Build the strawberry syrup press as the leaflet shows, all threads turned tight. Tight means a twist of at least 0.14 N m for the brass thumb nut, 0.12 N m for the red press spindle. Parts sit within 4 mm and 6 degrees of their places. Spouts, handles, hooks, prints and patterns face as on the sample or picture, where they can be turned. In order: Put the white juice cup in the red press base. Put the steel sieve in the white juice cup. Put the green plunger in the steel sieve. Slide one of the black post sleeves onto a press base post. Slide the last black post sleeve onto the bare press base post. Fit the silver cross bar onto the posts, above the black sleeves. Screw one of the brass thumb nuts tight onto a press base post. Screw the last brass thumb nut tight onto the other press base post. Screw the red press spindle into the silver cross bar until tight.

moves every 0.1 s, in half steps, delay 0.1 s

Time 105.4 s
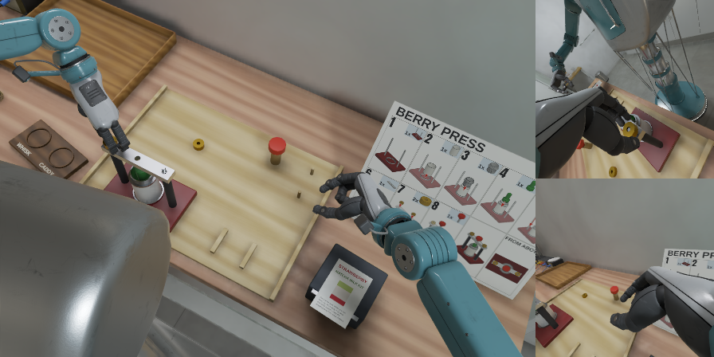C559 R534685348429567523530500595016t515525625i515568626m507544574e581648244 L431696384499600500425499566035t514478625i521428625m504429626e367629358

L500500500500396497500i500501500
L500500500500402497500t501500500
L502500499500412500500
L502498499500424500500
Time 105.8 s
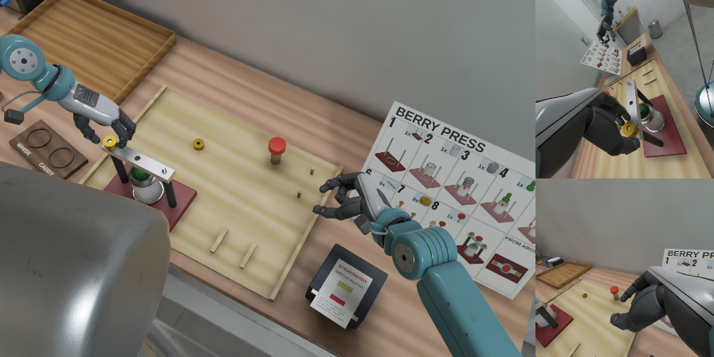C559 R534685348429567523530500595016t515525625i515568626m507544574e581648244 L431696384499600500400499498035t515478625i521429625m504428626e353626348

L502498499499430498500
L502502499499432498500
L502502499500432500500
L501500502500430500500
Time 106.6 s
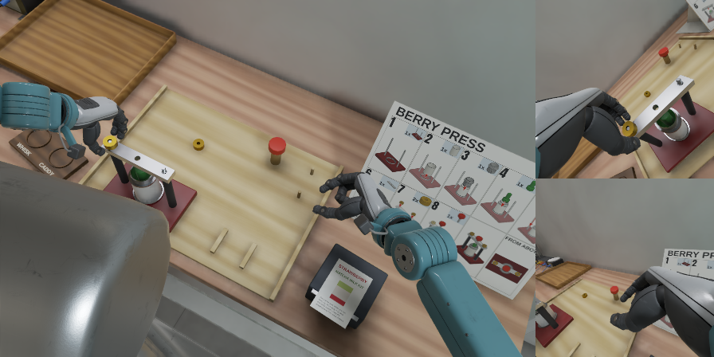C559 R534685348429567523530500595016t515525625i515568626m507544574e581648244 L431696383500600499457499410035t515478625i521429625m504428626e350626345

L501498504501388502500
L501500502500388500500
L498500501500394500500t500495500i500504500m500505500e590540547
L498502501500410503500t500494500i500505500m500506500
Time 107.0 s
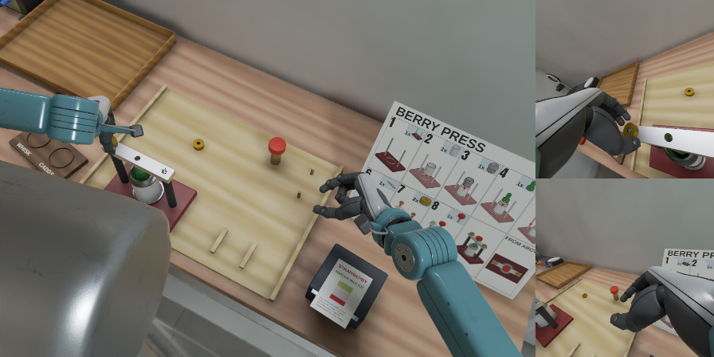C559 R534685348429567523530500595016t515525625i515568626m507544574e581647244 L431696384501600500542500409033t515478625i521429625m504429626e369637358

L500502500500434503500i500505500m500506500
L500504497498470501500t500495500i500505500m500506500
L499502498498504501500t500500499i500505500m500506500
L500500500498532501500t500501500i500503500m500506500
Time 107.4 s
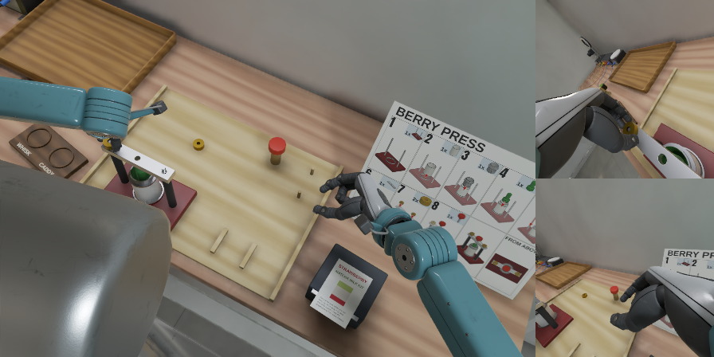C559 R534685348429567523530500595016t515525625i515568626m507544574e581647244 L431696384500600500564500424022t515473625i521435626m504436626e375640360

L500500500500552500500t500496499i500502499m500501499
L502502499500572500500t500490498i500504498m501501498
L502502499500584500500t501487497i500506498m501501498
L499500498500590500500
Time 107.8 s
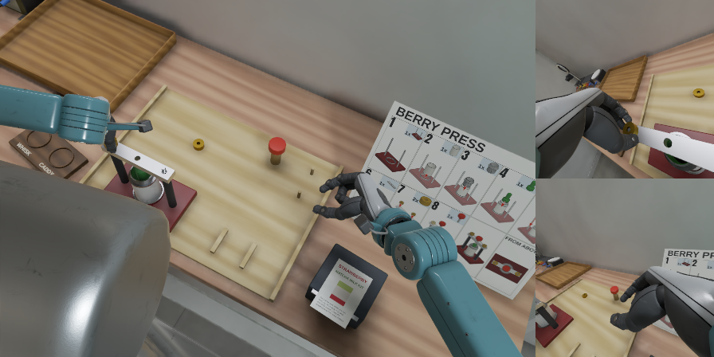C559 R534685348429566523530500595016t515525625i515568626m507544574e581647244 L431696384500600500530500404021t515472624i521436625m504437625e368636358

L499500498500590500500t501488497i499507498m500504499
L500500500499590498500
L500500500499590498500
L499500498499590498500
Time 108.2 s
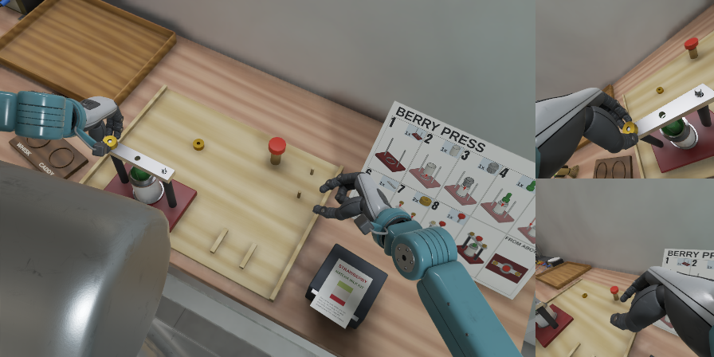C559 R534685348429566523530500595016t515525625i515568626m507544574e581647244 L431696384499600500458499409020t516471624i521436625m504437625e352627346

L499500498499588498500
L499500498499580498500
L499500498499570498500
L500500500500566500500
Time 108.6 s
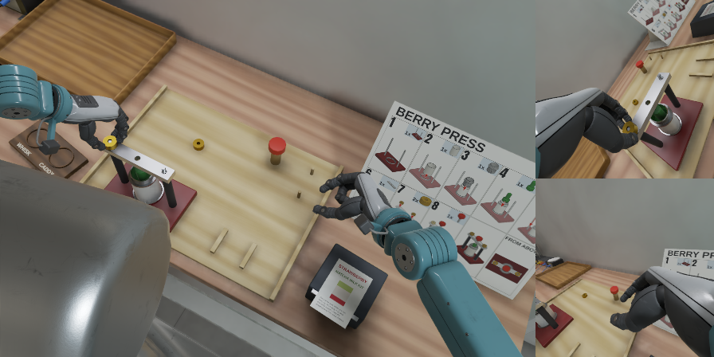C559 R534685348429567523530500595016t515525625i515568626m507544574e581647244 L431696383500600500418499443020t516471624i521435625m504437625e348624343

L500500500500566500500
L499500498500568500500
L499500498500576500500e523504526
L500500500500586500500
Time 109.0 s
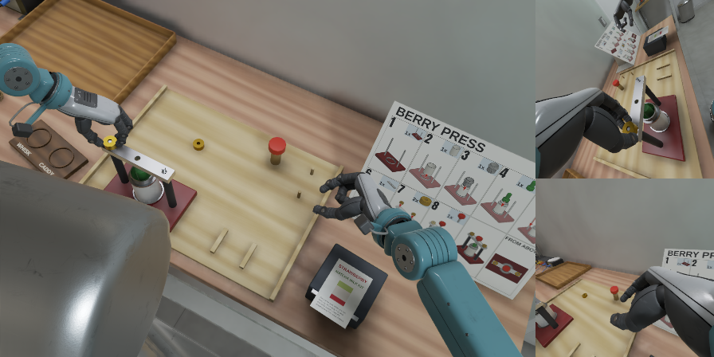C559 R534685348429567523530500595016t515525625i515568626m507544574e581647244 L431696383499600500401499487020t516471624i521435625m504437626e350625345

L500500500500590500500
L499500498499590498500
L499500498499592498500
L500500500500592500500
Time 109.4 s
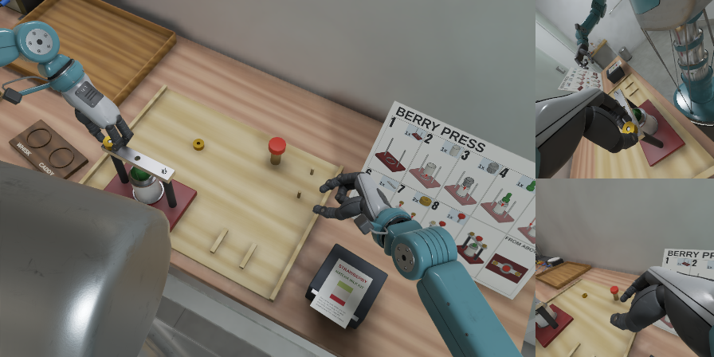C559 R534685348429567523530500595016t515525625i515568626m507544574e581648244 L431696383500600500413500549020t515471624i521435625m504437626e359628353

L500500500501590502500e572510543
L499500498501590502500
L499500498500590500500
L499500498500590500500
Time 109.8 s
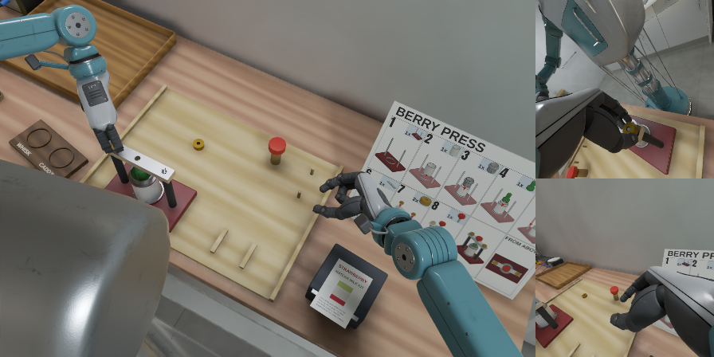C559 R534685348429567523530500595016t515525625i515568626m507544574e581647244 L431696384500600500461500592020t515471624i521436625m504437625e373631362

L498500501501580502500e554498521
L498500501501564502500
L499500498501538502500
L499500498501516502500t499489497
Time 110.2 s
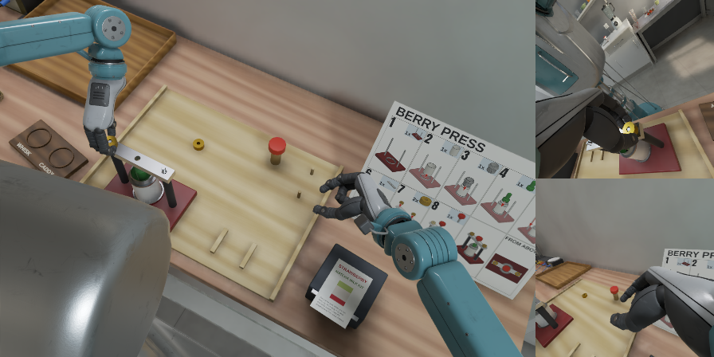C559 R534685348429567523530500595016t515525625i515568626m507544574e581647244 L431696384500600499512501599020t516471624i521436625m504437625e384631366

hold
hold
L500498500500502500500t500490498i500506499
L500496500t500496499i500502499m500501499
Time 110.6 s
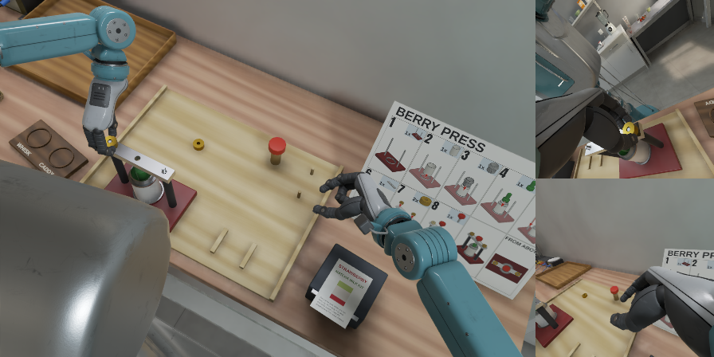C559 R534685348429567523530500595016t515525625i515568626m507544574e581647244 L431697384500600500516500599020t515472624i521436625m504437625e386631366

L499496498500480500500t501500500i500499500m500499500
L499496498500450500500t500501500i500499500m500499500
L499496498500420500500t500501500i500498500m500498500
L499498498500402500500t500502500i500497500m500498500e427490471
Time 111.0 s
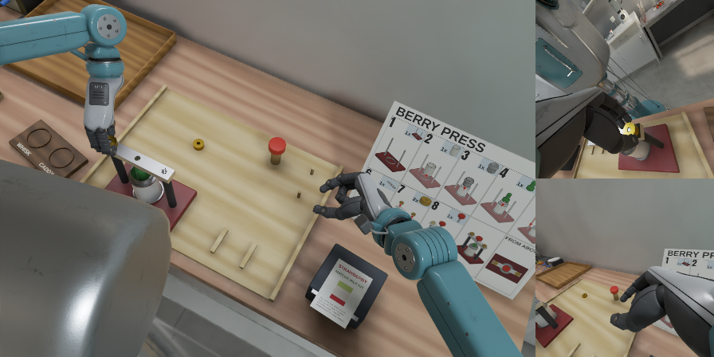C559 R534685348429567523530500595016t515525625i515568626m507544574e581647244 L431696383500600500485500599024t514474624i521434625m504435626e380631364

L500500500500394500500t501504500i500495500m500495500
L502500499500390500500t501505500m500494500
L502498499500390500500t501503500i500497500
L500498500502392499500t500501500
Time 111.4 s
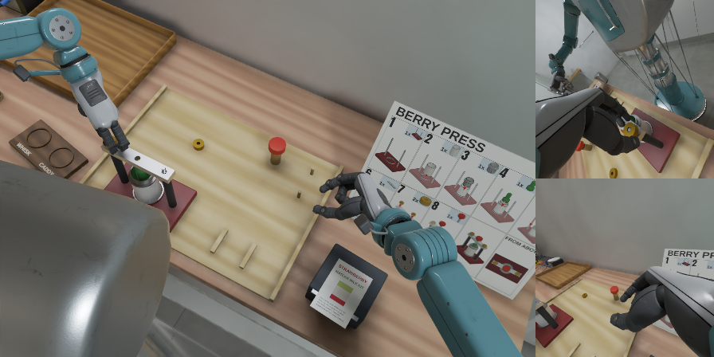C559 R534685348429567523530500595016t515525625i515568626m507544574e581648244 L431696383499600500426500567033t515478624i521430625m504430626e367630359

L500500500502396499500i500499500
L500500500502400499500
L502500499502410499500
L502500499499422498500
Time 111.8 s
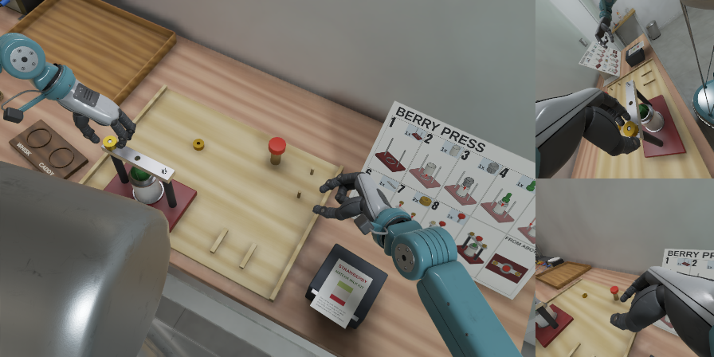C559 R534685348429567523530500595016t515525625i515568626m507544574e581648244 L431696384499600501400499492034t515478624i521429625m504429626e351625346

L502500499499430498500
L502500499499432498500
L503500500500432500500
L501500502500432500500
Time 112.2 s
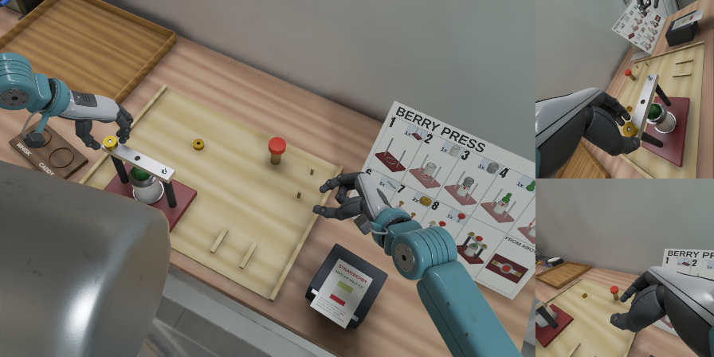C559 R534685348429567523530500595016t515525625i515568626m507544574e581648244 L431696383499600499413499451034t515478624i521429625m504429626e348624343

L501498502502426499500
L501498502502414499500e522514521
L502498503502404499500
L502498506502396499500
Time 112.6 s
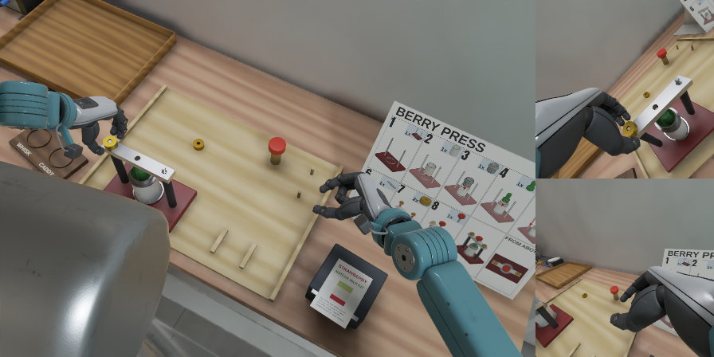C559 R534685348429567523530500595016t515525625i515568626m507544574e581647244 L431696383500600499453499411034t515478624i521429625m504429626e350625345

L501502504500392500500e573538557
L500502503500390503500
L500502503500396503500t500495500i500503500m500505500
L500502500500412503500t500494500i500504500m500506500
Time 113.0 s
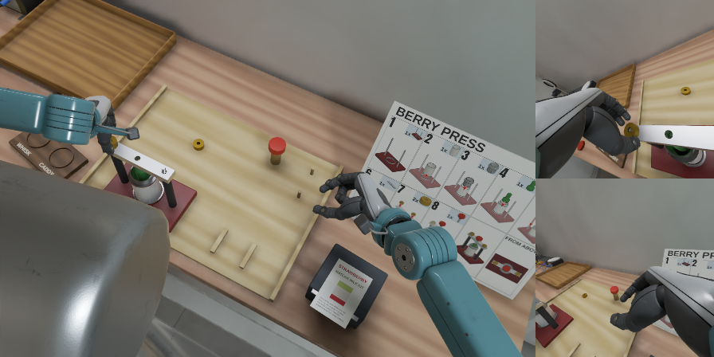C559 R534685348429567523530500595016t515525625i515568626m507544574e581647244 L431696384501600500537500407033t515477624i521429625m504430626e368635358

L499502498498436501500i500505500
Lt500495500i500505500m500506500
L500502500500504500500t500500499i500505500m500506500
L500502500501532502500t500501500i500505500m500506500e478484494
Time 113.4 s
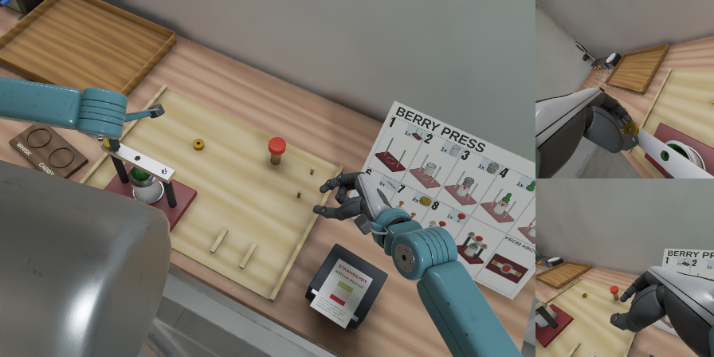C559 R534685348429567523530500595016t515525625i515568626m507544574e581647244 L431696384500600500561499420023t515473625i521434625m504436626e374639360

L500502500500552500500t500497499i500501499m501501499
L502500499500570500500t500491499i500502499m501501499
L502500499500582500500t501486497i499504498m501502498
L500500497500588500500t501486496i499506498
